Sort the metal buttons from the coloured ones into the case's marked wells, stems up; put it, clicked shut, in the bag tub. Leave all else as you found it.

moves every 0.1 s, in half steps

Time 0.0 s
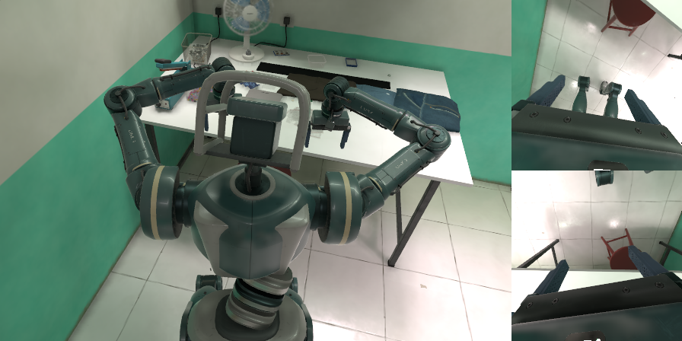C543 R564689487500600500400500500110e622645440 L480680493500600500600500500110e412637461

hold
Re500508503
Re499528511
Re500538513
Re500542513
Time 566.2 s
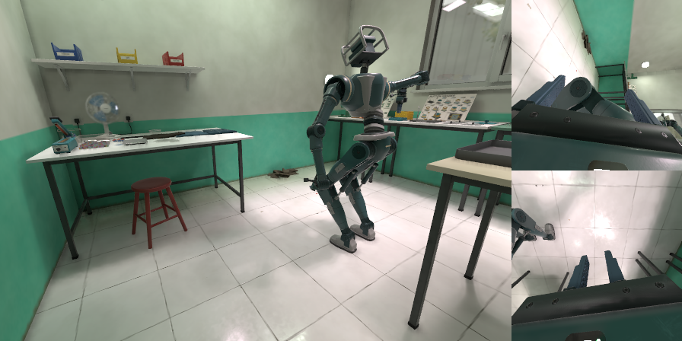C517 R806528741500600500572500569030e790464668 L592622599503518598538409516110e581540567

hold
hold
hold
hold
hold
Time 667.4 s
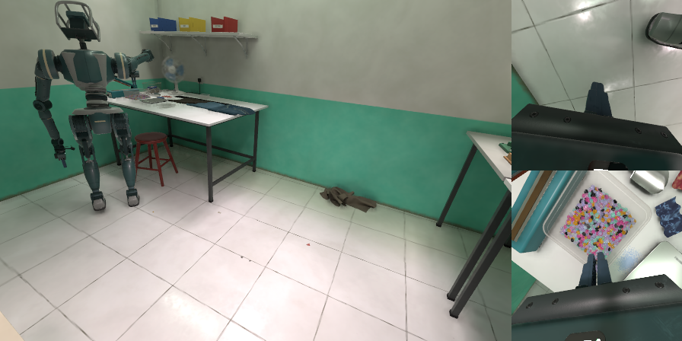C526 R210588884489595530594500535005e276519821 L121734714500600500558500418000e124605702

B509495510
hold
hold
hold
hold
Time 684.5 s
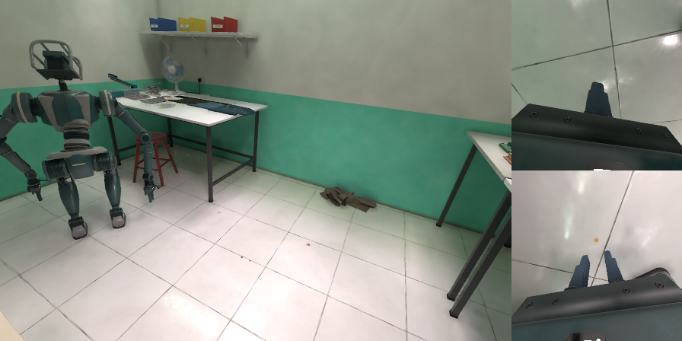C526 R305783674500600500501500400028e306654687 L114771643500600500558500419000e100645622

R500540500e502540501 L500540500e500540500
R500540500e502542501 L500542500e500542500
R500540500e502540501 L500540500e498542499
R500540500e502542501 L500540500e498542499
R500538500e502540504 L500538500e497540498
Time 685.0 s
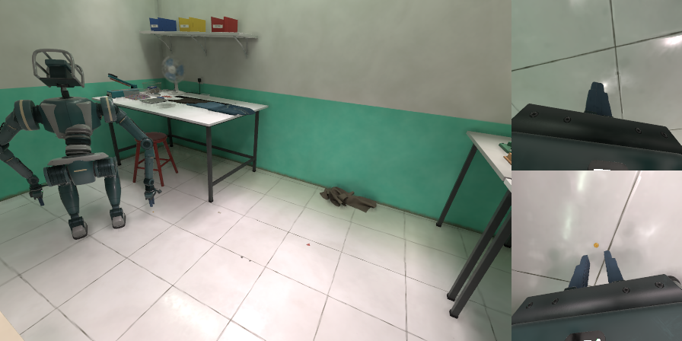C526 R305793673500600500501500400028e307665687 L114781643500600500558500419000e100656622

R500532500e506534509 L499532502e495536497
R502524501e508526510 L499524502e493526496
R500516500e504516505 L500516500e497516498
Le500508500
hold
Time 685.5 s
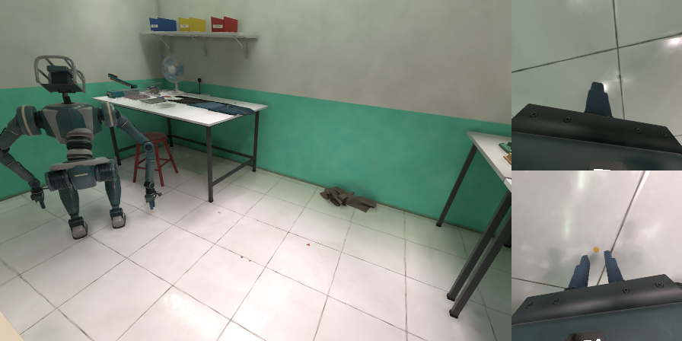C526 R305799674500600500501500400028e308671689 L114787643500600500559500419000e099662621

hold
L500502500
Re502500489
Re506498477
Re506498473
Re506498473
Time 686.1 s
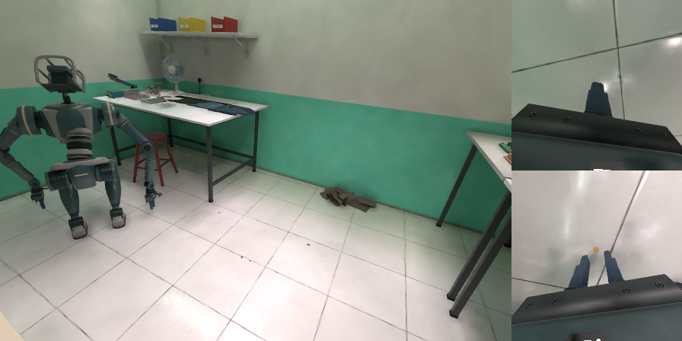C526 R305799673500600500501500400028e309670685 L114787643500600500558500419000e099662621

hold
Re504498479
hold
R500500500500500500497e501500477
R498520503502500501496
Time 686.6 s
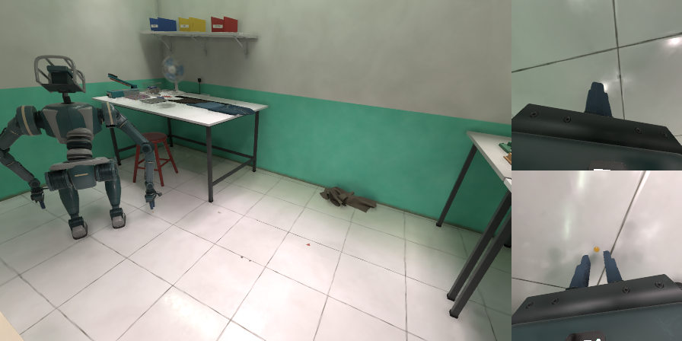C526 R305799674500600500501500400026e310670680 L114787643500600500558500419000e099662621

R499546504
R496554507500500500497
R499540502
R501522496
hold
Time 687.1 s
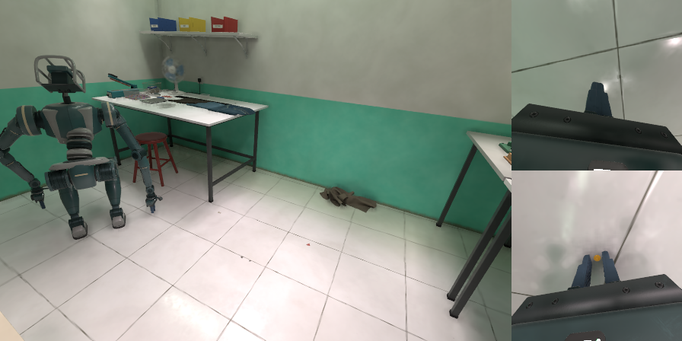C526 R305810674500600500501500400021e295680674 L114787643500600500558500419000e099662621

hold
hold
hold
R500502500
hold
hold
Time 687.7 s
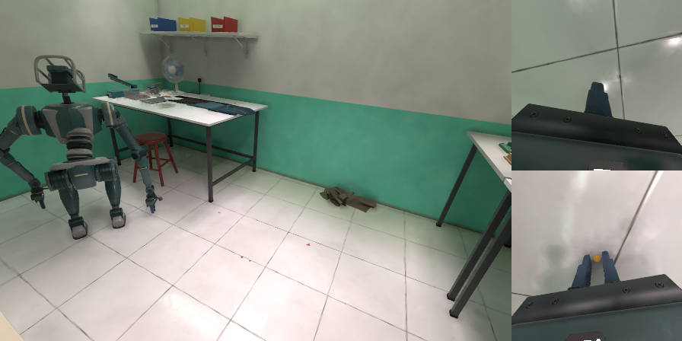C526 R305810674500600500501500400021e294680674 L114787643500600500558500419000e099662621

R499502502500500500497
hold
R499500502
hold
R499500502500500500497
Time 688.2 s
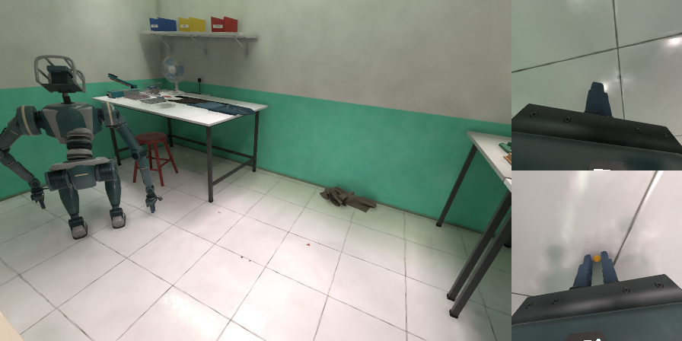C526 R305810674500600500501500400018e294680674 L114788643500600500558500419000e099662622

R500500500500500500496
hold
R500500500500500500497
hold
R500500500500500500497
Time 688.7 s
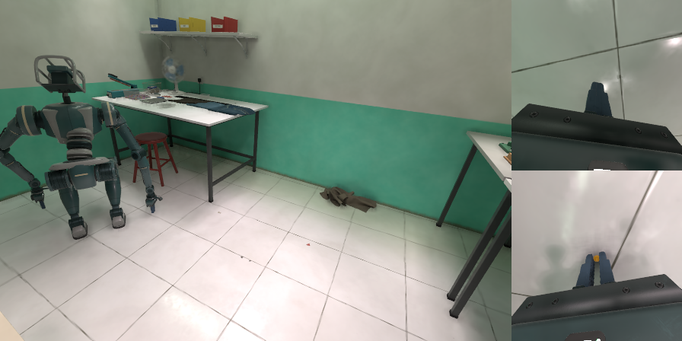C526 R305810674500600500501500400011e294680674 L114787643500600500558500419000e099662621

hold
hold
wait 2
R500500500500500500496
R500500500500500500497
R500500500500500500497
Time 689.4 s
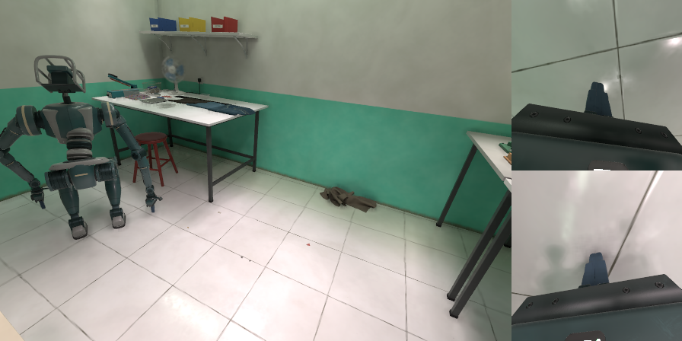C526 R305810674500600500501500400000e294680674 L114787643500600500558500419000e099662621

hold
hold
hold
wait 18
R501488503
R501470503
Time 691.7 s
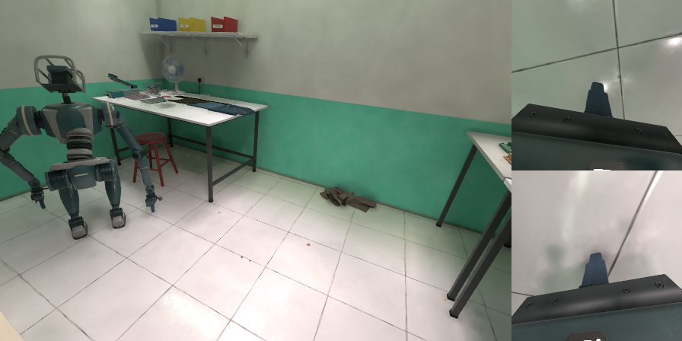C526 R305809674500600500501500400000e297679674 L114787643500600500558500419000e099662621

R501446498
R499428497
R501434496
R497466498
hold
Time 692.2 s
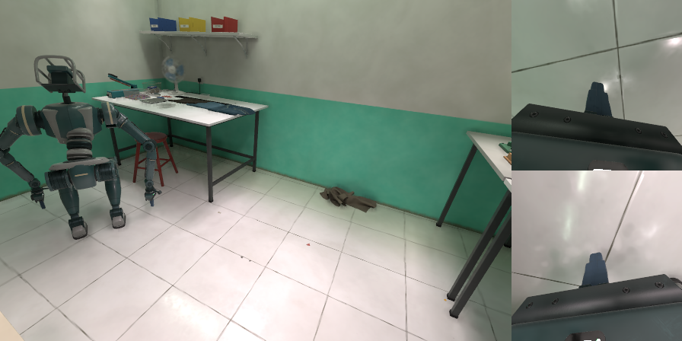C526 R305795674501600500501500400000e314666682 L114787643500600500558500419000e099662622

hold
hold
R500500500
R500494500500500500540
R506454502500500500540
R516404506500500500540
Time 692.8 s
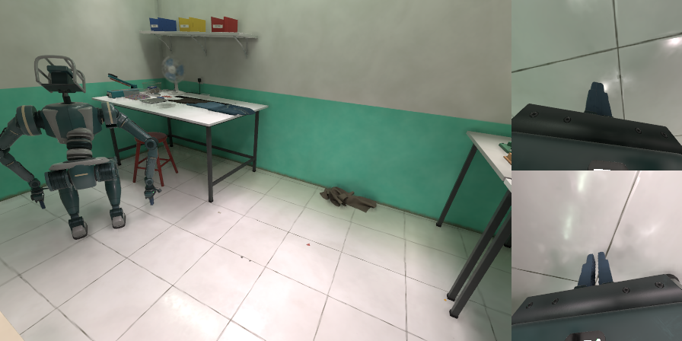C526 R306788674500600500500500400012e317662684 L114787643500600500558500419000e099662621

R519378508500500500540
R517372507500500500540
R517374507500500500535
R517376507e524396569
R514376507e502404595
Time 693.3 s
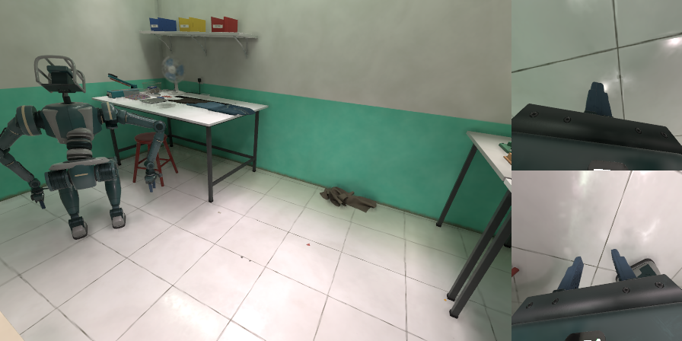C526 R310754676501600500501500400057e330634698 L114788643500600500558500419000e099662621

R514374507e483408609
R517376507
R518380505e464416587
R512420503e474444550 Le505498503
hold
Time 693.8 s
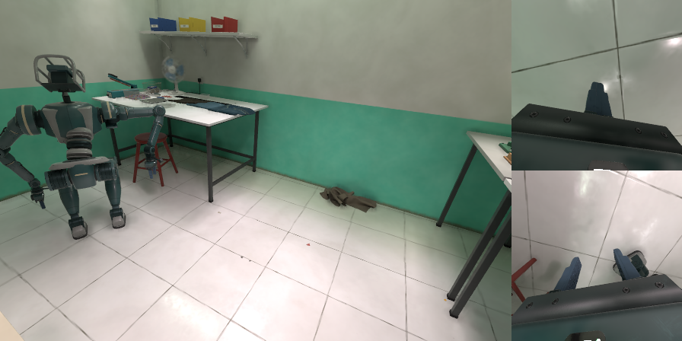C526 R314727677500600500500500400060e323612721 L114788643500600500558500419000e100662622

R501498503
hold
R500500500500494500500
R500502500500460500500
R500500500500422500500
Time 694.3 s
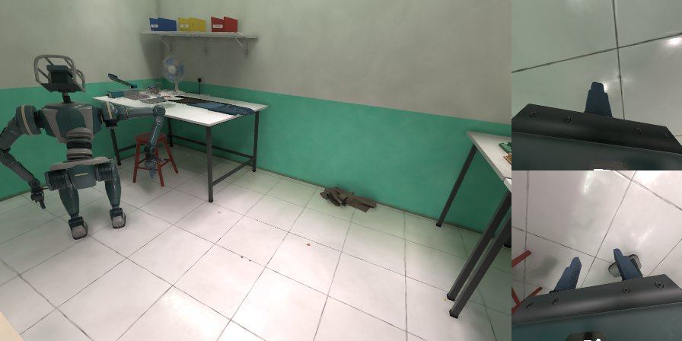C526 R314727677500600500520500402060e323612722 L114787643500600500558500419000e100662622

R500500500500402500500
R500500500500396500500
R500500500500396500500
R500500500500396500500
R500500500500396500500
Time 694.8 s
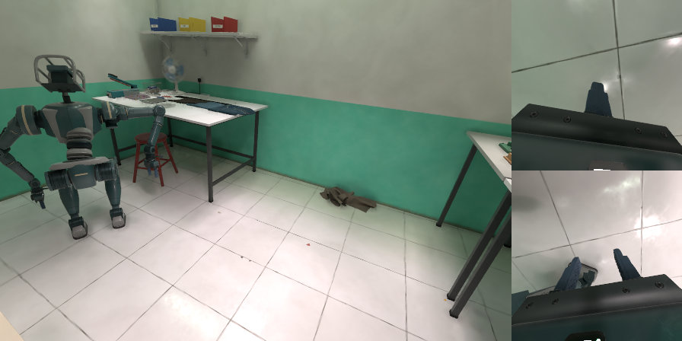C526 R314727677500600500592499460060e323612722 L114787643500600500558500419000e100662622

R500500500502398501500
R500500500502396501500
R500500500500400500500
R500500500500434500500
hold
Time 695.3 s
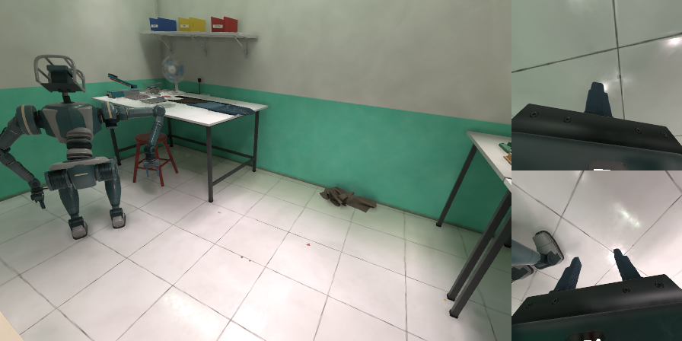C526 R314727677500600500594500535060e322612722 L114787643500600500558500419000e100662622

R500500500500496500500
hold
hold
R500500500500458500500
R500500500500416500500
R502500501500398500500
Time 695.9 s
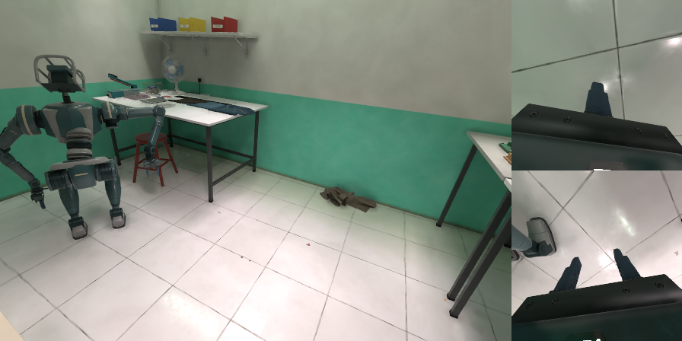C526 R314727677500600500579500561060e322612722 L114787643500600500558500419000e100662622

R500500500500396500500
R500500500500396500500
R500500500500396500500
R500500500500394500500
R500500500500394500500
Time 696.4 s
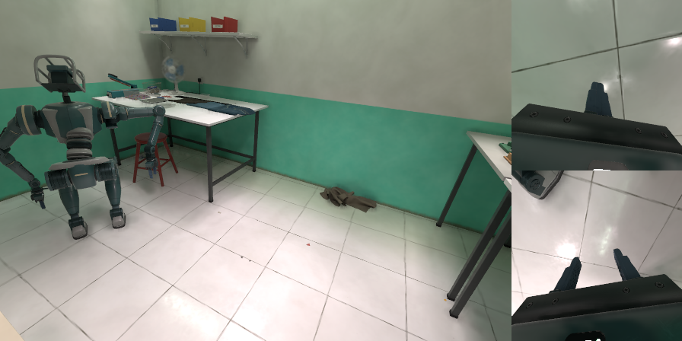C526 R314727677500600500495500600060e322612722 L114787643500600500558500419000e100662622

R500500500500398500500
R500500500500402500500e504498493 Le498500499
R500500500500438500500
hold
hold
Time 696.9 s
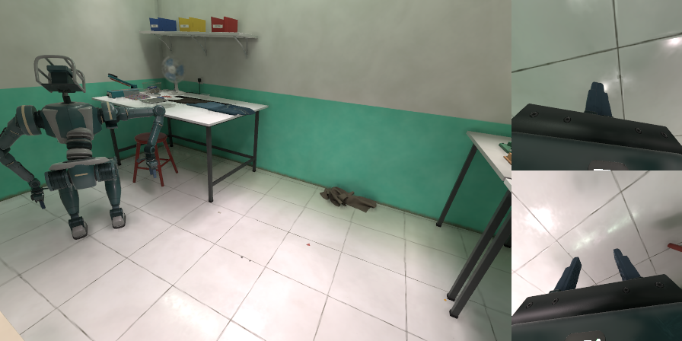C526 R314727677500600500435500576060e323612722 L114787643500600500558500419000e099662622

hold
R509528530516530498510
R519556558531562494500
R523566570538574494500
R524562569538574494500
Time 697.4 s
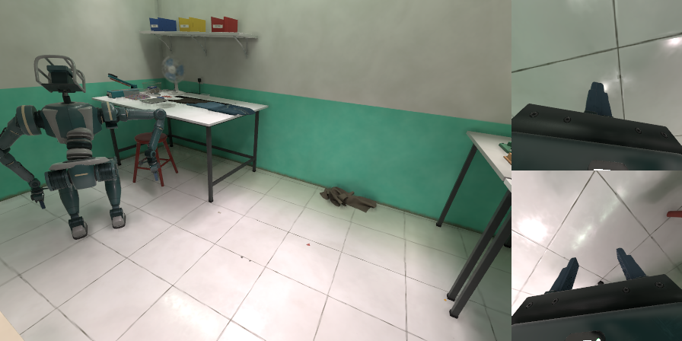C526 R317737687506598517465487593070e326619716 L114787643500600500558500419000e099662622

R526562570538574494500
R526562565536574493500
R527562564536574493500
R527560564535574494500
R529562565538574494500
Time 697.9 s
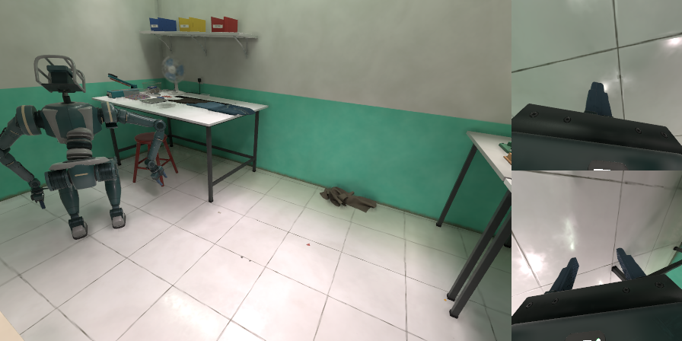C526 R324753705531588536528455585070e327635704 L114787643500600500558500419000e099662622

R528562562538574494500
R526560558536574493500
R524556554533568493500
R515536532521542497500
R505512511507516500500
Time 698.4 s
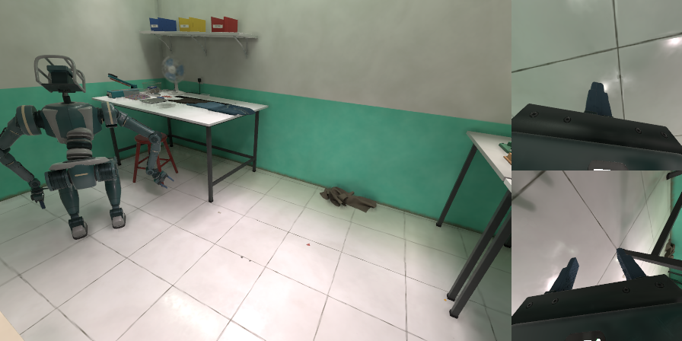C526 R330768719557574534564433539070e320655695 L114787643500600500558500419000e099662622

hold
hold
hold
B498498499
B494495498
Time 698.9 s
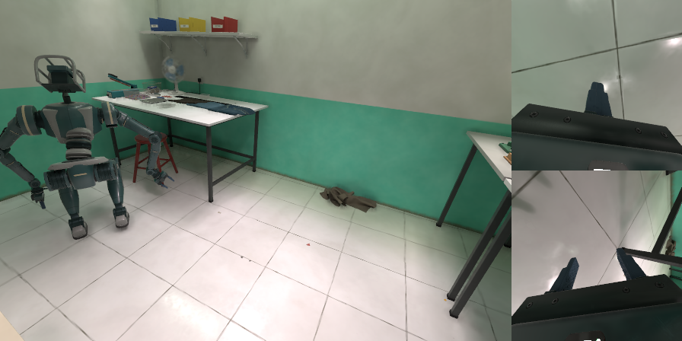C526 R331768718558574534564433538070e320655695 L115788643500600500558500419000e100662622

B489492497
B484489496
B479486494
B474483493
B470480491
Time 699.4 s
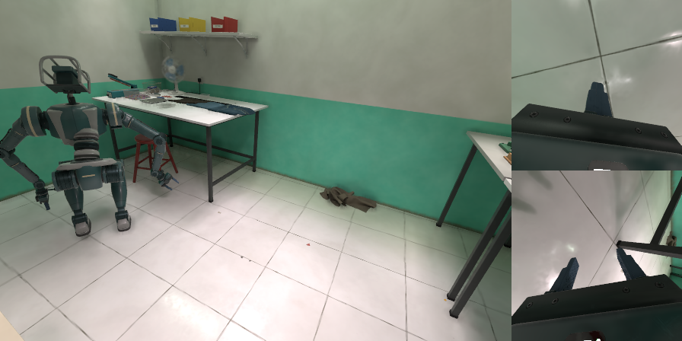C526 R343768712558574533565433537070e332655688 L125788640500600500557500418000e110662619

B466476490
B463474489
B459472489
B455470488
B453468487
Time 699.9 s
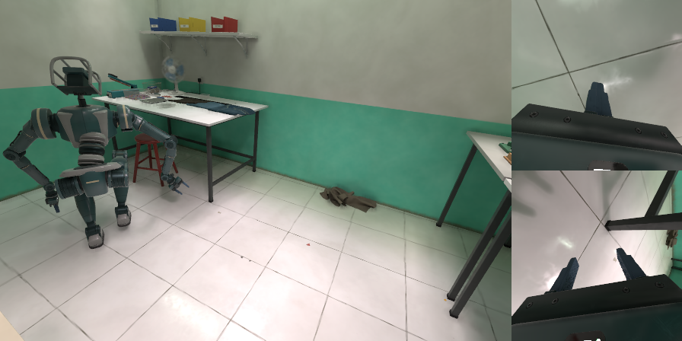C526 R371768694560574530566433534070e356655673 L151788632500600500553500415000e132662612

B450466485
B448465485
B445464484
B444463484
B443462484
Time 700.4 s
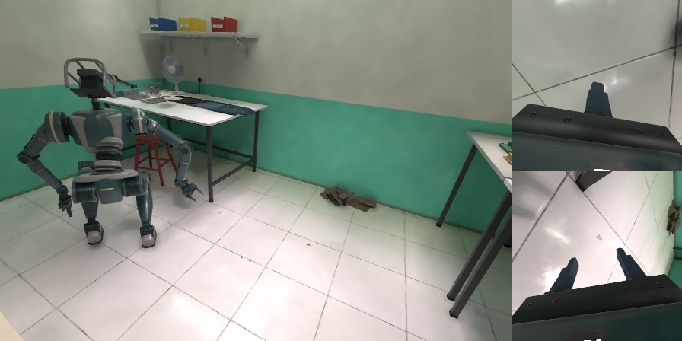C526 R405768669561574527568433530070e389655649 L181788621500600500548500412000e161662602

B443461484
B442461484
B443461484
B442461483
B444462484
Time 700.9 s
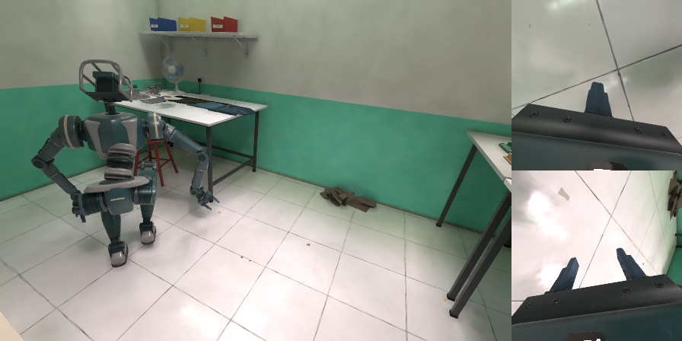C526 R437768644563575523570433526070e423655622 L211787608500600500543500410000e192662589

B446464485
B447465485
B448465485
B452467486
B455469487
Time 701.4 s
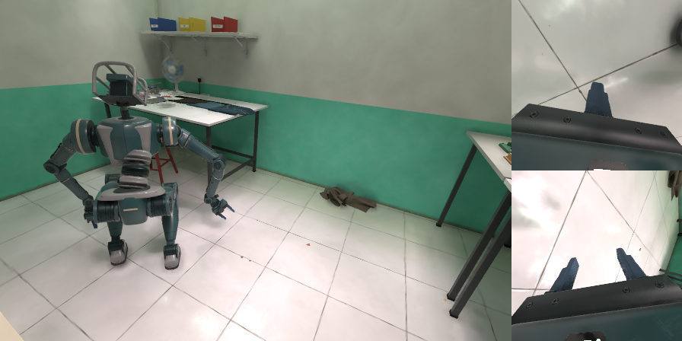C526 R470768614564574519571433522070e452655596 L242787592500600500538500407000e220662575

B457471488
B460473489
B465476490
B469479491
B473482492
